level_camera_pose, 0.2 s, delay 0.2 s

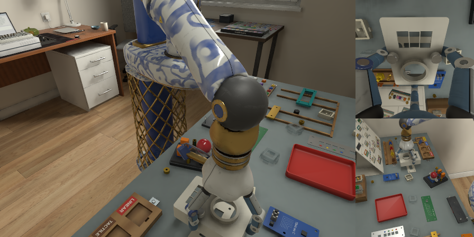R 80 403 266, 0 100 2, 91 0 42, 106, tips 0 -62 147, 54 30 147, -52 30 147. Base. Camera 480, -1 56 83, 100 2 0
R520601316500600502591500542106t500500500i500500500m500500500 B500500500

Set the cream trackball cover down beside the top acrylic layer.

R520606316499600500591501542091t500516500i478486499m520488499
